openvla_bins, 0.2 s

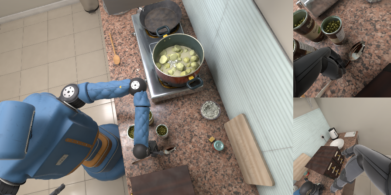R -283 376 637, 77 -19 61, 35 92 -16, 96, tips 17 -13 122, 29 106 124, 6 107 125, -18 107 121. L 51 321 1019, 29 75 59, -6 63 -77, 0, tips 17 -41 122, 24 -55 123, 6 -52 124, -14 -43 56. Camera 1096, -13 -35 -93

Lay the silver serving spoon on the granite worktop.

128 128 128 128 128 128 255 128 128 128 128 128 128 128 128 128 128 128 128 128 129 130 128 128 128 0 128 128 128 128 128 128 128 128 128 128 128 128
